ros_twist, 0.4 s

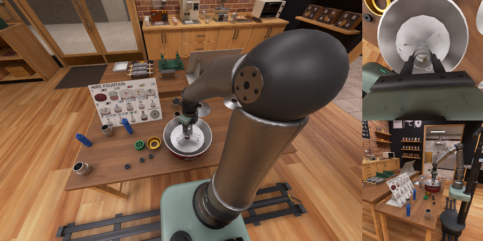R 390 38 169, -1 0 -100, 71 -71 -1, 46. Base. Camera 8 138 710, 63 -10 -77, -16 -99 0

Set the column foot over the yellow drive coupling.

twist: {linear: {x: 0.000, y: 0.000, z: -0.052}, angular: {x: 0.00, y: 0.00, z: 0.00}}
gripper: {position: 0.036}
cmd_vel: {linear: {x: 0.000, y: 0.000}, angular: {z: 0.000}}
